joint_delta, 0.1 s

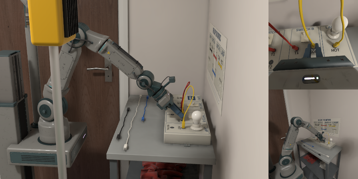R joints 17 18 13 111 3 5 -9, 666 -49 935, 72 0 -69, -1 -100 0, 14. Torso joints 381. Base. Camera 595 -1491 1482, -9 95 -29, 100 10 0

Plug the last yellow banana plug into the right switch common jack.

R497510497504499491500486 B500500500
